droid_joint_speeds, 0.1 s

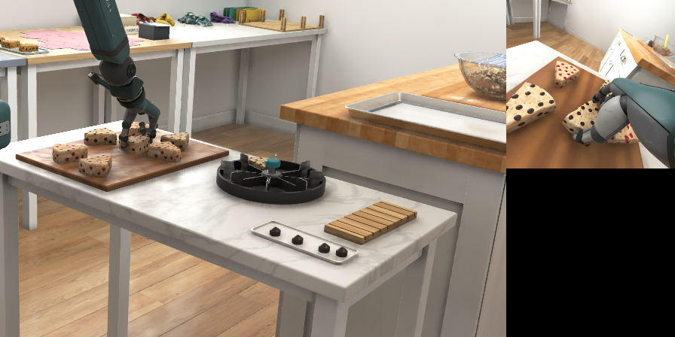R joints 7 54 96 -9 23, 694 -48 38, 11 23 -97, 90 -43 0, 41, tips 15 8 124, 15 86 125, 6 44 69. Torso joints 670. Base. Camera -882 -834 534, 91 28 -30, 32 -94 8

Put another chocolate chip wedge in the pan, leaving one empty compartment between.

[-0.02, -0.08, 0.01, 0.10, 0.06, 0.73, 0.000, 0.000, 0.000, 0.000, 0.000, 0.000, 0.000, 0.000, 0.000, 0.000, 0.000, 0.000, 0.00]
